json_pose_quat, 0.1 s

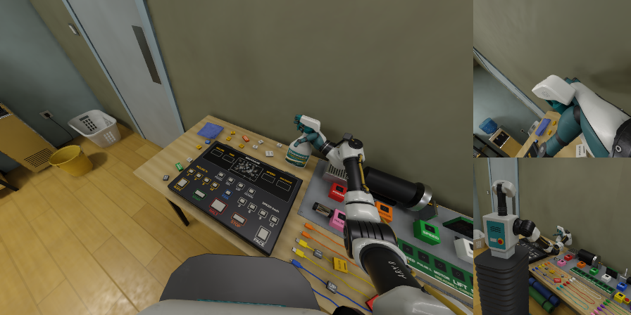R 649 -217 203, 19 98 -2, 97 -18 16, 96, tips 15 -36 106, 21 128 108, 4 131 107, -12 124 109, -31 119 90. Base. Camera 77 0 649, 66 4 -75, 5 -100 0
{"arm": {"position": [0.649, -0.217, 0.203], "rotation": [0.400, -0.513, -0.499, -0.572], "gripper": 0.096, "thumb": [0.015, -0.036, 0.106], "index": [0.021, 0.128, 0.108], "middle": [0.004, 0.131, 0.107], "ring": [-0.012, 0.124, 0.109], "little": [-0.031, 0.119, 0.090]}, "base": [0.000, 0.000, 0.000]}

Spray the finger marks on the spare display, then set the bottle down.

{"arm": {"position": [0.648, -0.220, 0.204], "rotation": [0.398, -0.495, -0.498, -0.590], "index": [0.021, 0.129, 0.107], "middle": [0.004, 0.130, 0.108], "ring": [-0.012, 0.130, 0.105], "little": [-0.031, 0.124, 0.084]}}
